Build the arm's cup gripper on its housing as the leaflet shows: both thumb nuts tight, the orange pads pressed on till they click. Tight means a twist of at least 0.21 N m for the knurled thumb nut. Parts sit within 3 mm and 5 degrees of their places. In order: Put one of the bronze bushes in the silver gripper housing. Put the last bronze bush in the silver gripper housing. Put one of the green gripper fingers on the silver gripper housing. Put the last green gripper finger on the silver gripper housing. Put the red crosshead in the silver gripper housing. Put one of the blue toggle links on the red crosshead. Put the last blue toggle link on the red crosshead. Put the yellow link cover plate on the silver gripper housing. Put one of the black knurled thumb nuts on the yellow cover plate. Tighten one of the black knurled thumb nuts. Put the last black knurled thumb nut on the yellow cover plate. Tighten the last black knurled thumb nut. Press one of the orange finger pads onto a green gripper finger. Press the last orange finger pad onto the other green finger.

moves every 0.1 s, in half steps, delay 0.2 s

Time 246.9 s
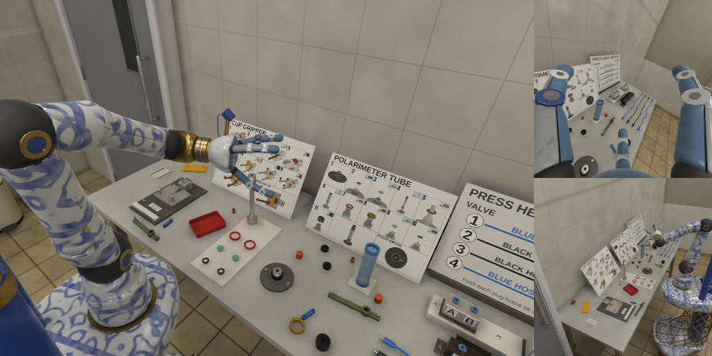C535 R506596406599506486485522404142t500418647i571541647m429541647e413554350

hold
R500494500
R500480500e500482500
R500464500e500464500
R500454500e500456500
R500454500e498458499
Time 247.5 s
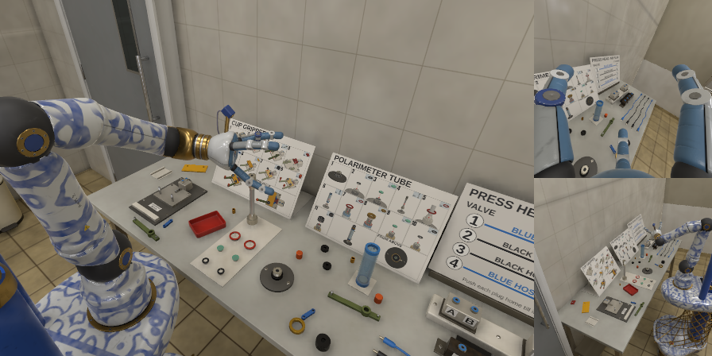C535 R506593406599506486485522404142t500418647i571541647m429541647e413553349

R500462500e500458503
R500478500e503468505
hold
hold
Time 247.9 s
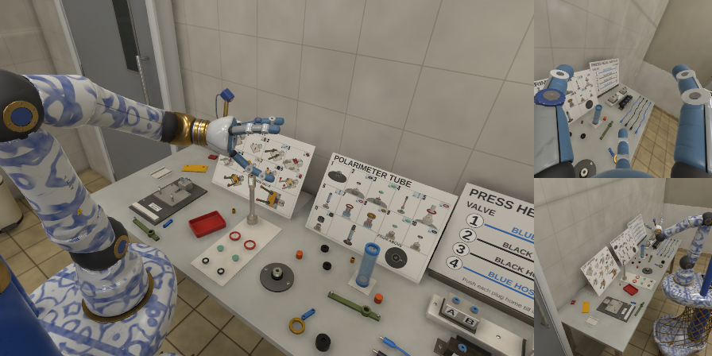C535 R506584406599506486485522404142t500418647i571541647m429541647e413544349

R500498500
hold
hold
B501500496
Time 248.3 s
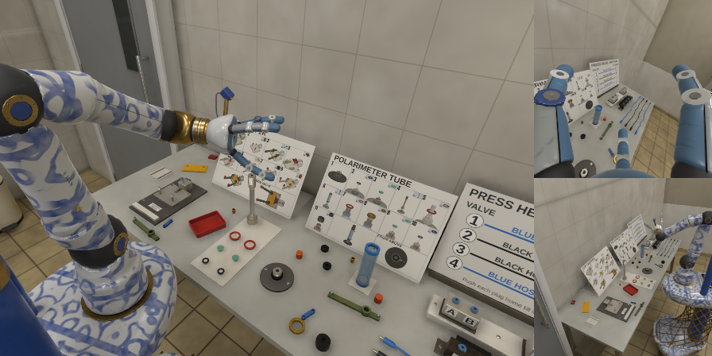C535 R506584406599506486485522404142t500418647i571541647m429541647e414542350

B504499484
B509497467
B514496452
B516495441
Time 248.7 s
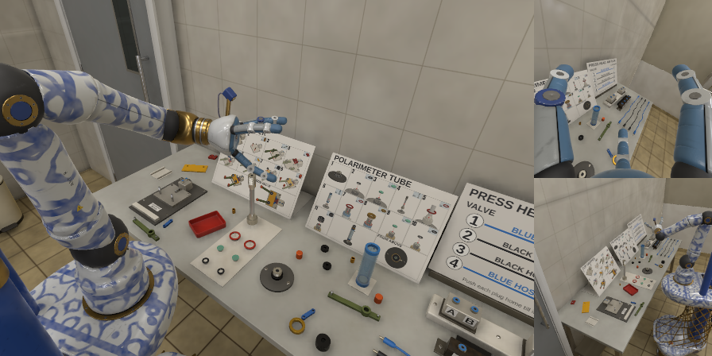C535 R509584402598506481480522404142t500418647i571541647m429541647e414542351

B518495434
B518495433
B517495438
B514495447
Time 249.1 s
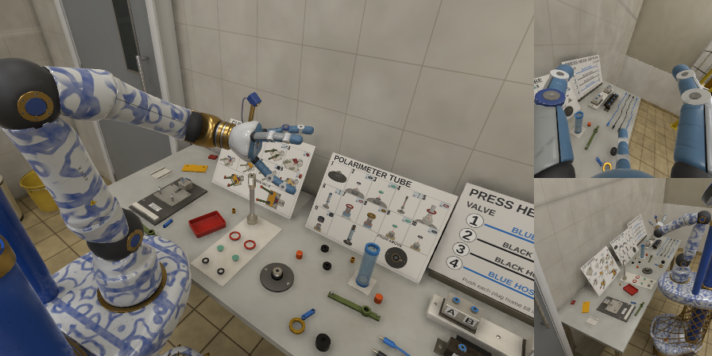C535 R521584390593506463463522410142t500418647i571541647m429541647e418542356

B511497460
B506499478
hold
hold
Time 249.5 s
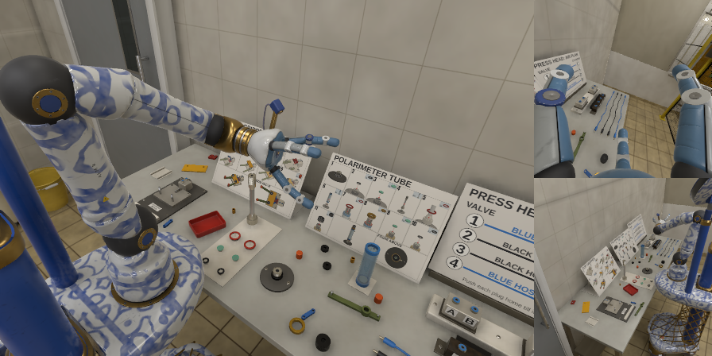C535 R528584380588506452452522415142t500418647i571541647m429541647e421542359

hold
hold
hold
hold
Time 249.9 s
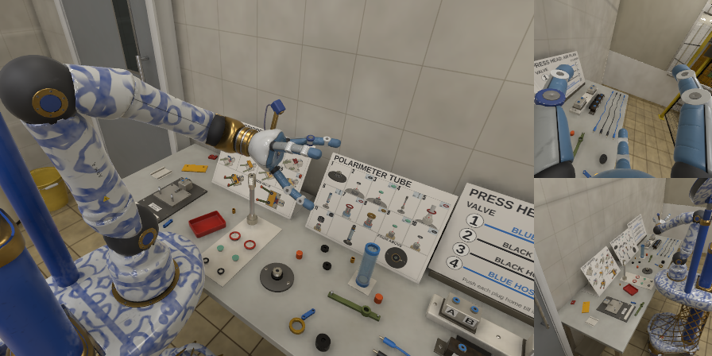C535 R528584380588506452452522415142t500418647i571541647m429541647e421542359

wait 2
R502504501504502501500
R506516500516506503500
R513534500530512504500e513494530
R516554503547520504500e521492548
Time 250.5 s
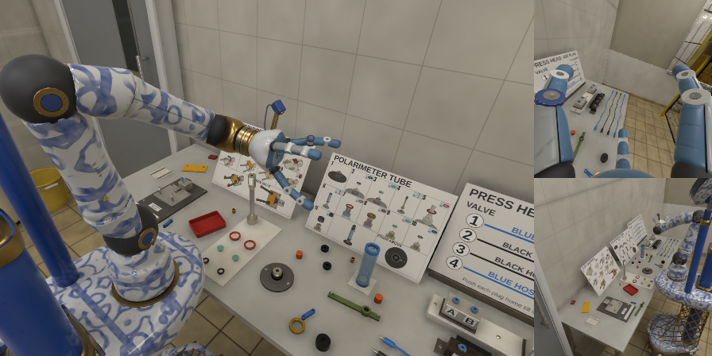C535 R528585380587510451450525417142t500418647i571541647m429541647e422542361

R519574511564530504500e532492560
R522592521577540504500e544494568
R524608534590550502500e555498572
R525620549601562497500
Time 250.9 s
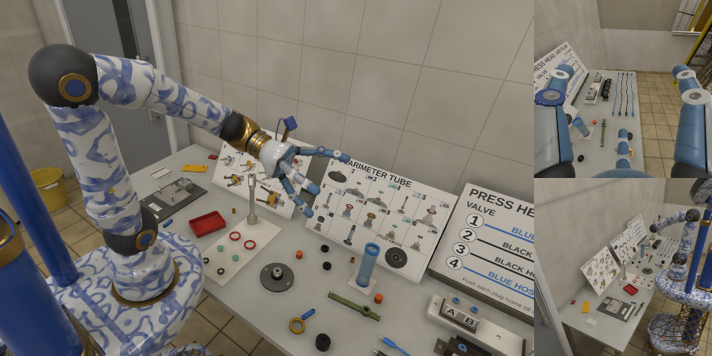C535 R531599381577531445437551441142t500418647i571541647m429541647e426540369

R528628565606574493500
R535630580608584489500e588522563
R545626590608594489500e597530549
R554616593605600491500e600536535
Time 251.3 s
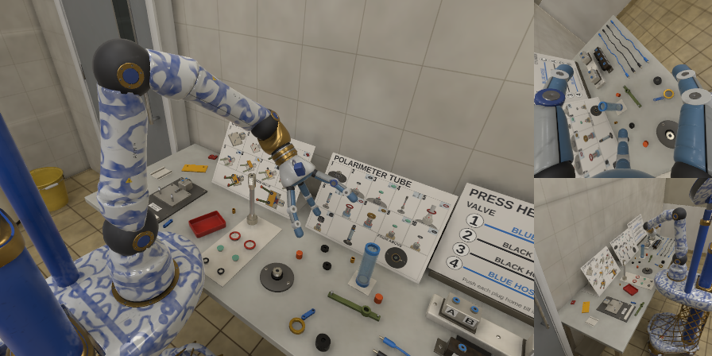C535 R536626393553570451431569524142t500418647i571541647m429541647e441541386

R563602592599602490500e595542525
R570586584590600492500e589544512
R573570570580592495500
R569552552569582497500
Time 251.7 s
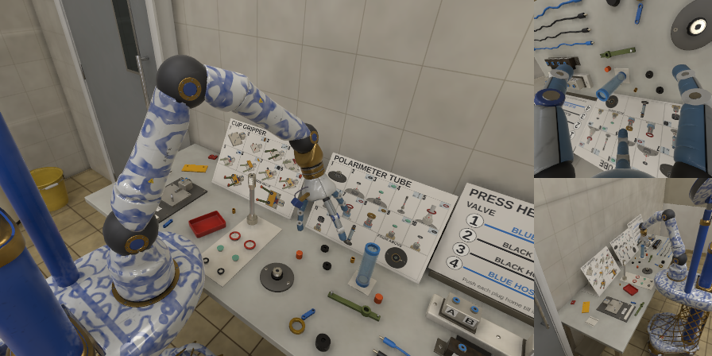C535 R550653416532594486495517598142t500418647i571541647m429541647e467552397

R559538538556568498500
R545526522540550499500
R528514512524528498500
R511504504511510500500
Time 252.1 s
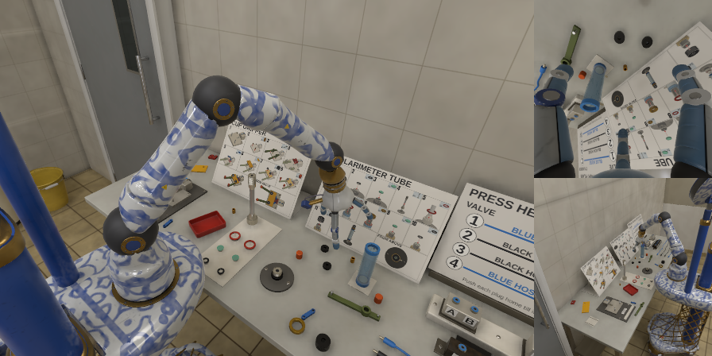C535 R562662426531595507542480588142t500418647i571541647m429541647e478559397

R502498501504502499500
hold
hold
hold
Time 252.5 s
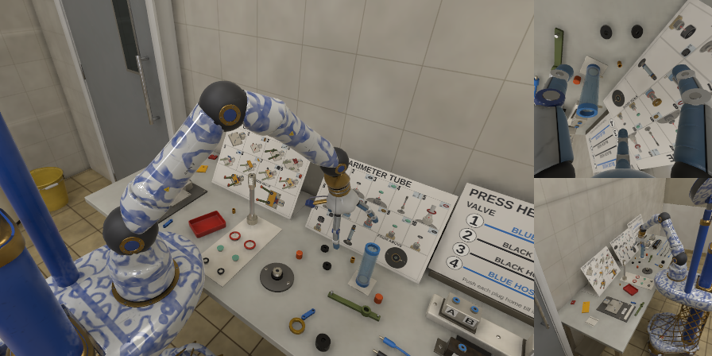C535 R565663427532594512550472582142t500418647i571541647m429541647e481561396

hold
R507504505498496499500t500504500i496498500m504498500
R516510510496492499500t500510500i491495500m509495500
R525530513494490498500t500512500i490494500m510494500
R533550516495490496500t500510500i491495500m509495500
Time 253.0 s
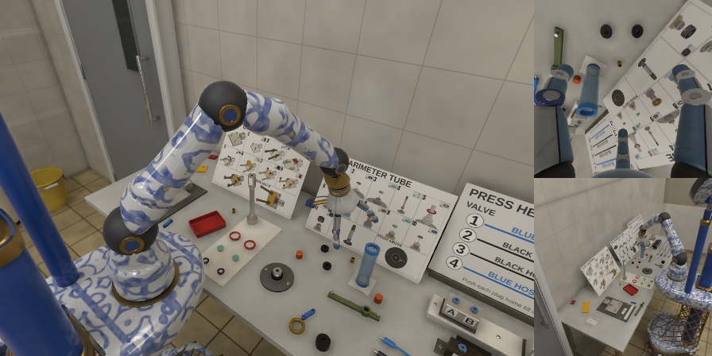C535 R565664427532594512549473583142t500419647i570540647m430540647e481561396

R532578511494492498500t500507500i491495500m509495500
R526594505496498501500t500506500i491495500m509495500
R517596500497508503500t500505500i491495500m509495500
R508586496499512504500t500506500i491495500m509494500
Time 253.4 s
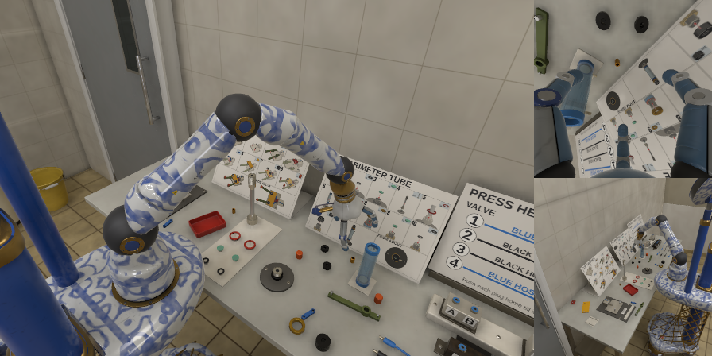C535 R571674430532594510543476587119t500432647i558534647m442534647e489570399

R503564497499510502500t500507500i491494500m510494500
R504542495500506500500t500508500i491494500m510494500
R503522499t500508500i490494500m510494500
Rt500508500i490494500m510494500
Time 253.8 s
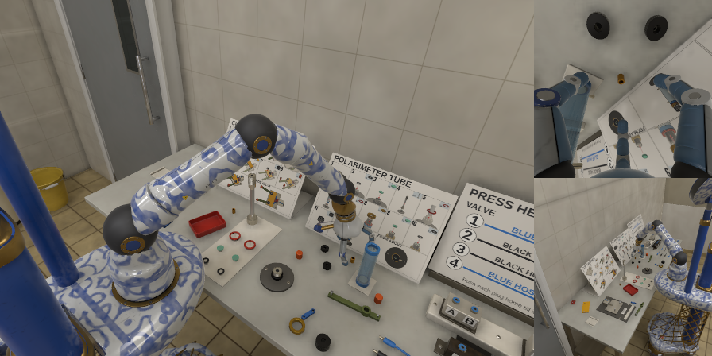C535 R574693429530595507549479584094t500441647i546527647m454526647e497583404

R500500500t500508500i490494500m511494500
Rt500508500i489494500m511494500
Rt500510500i489494500m511494500
Rt500512500i489494500m511494500
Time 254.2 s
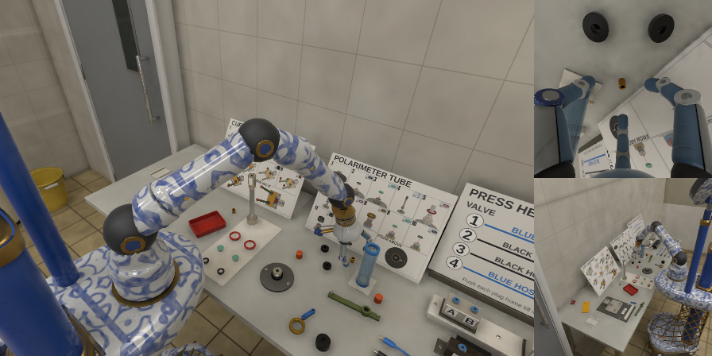C535 R574695429530595507549478584073t500449647i536521647m464520647e497583404

Rt500512500i495497500m505497500
R500500500t500513500i495497500m505497500
Rt500513499
Rt500507498i488493496m512493496
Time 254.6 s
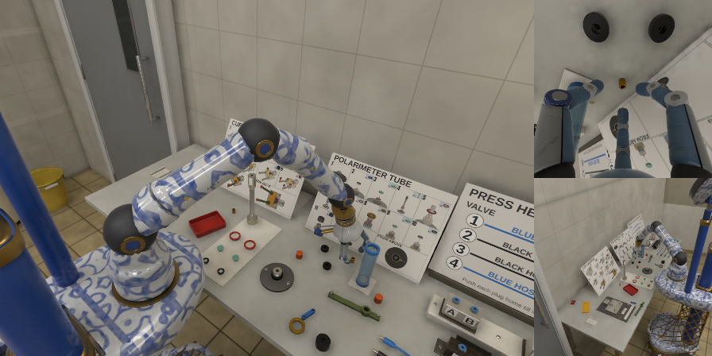C535 R574695429530595507549478584047t500462647i525514647m476514647e497583404

Rt500502500i498499500m501500500
R500500500t500502500m499501500
R500504500t500502501i504503501
R502510501
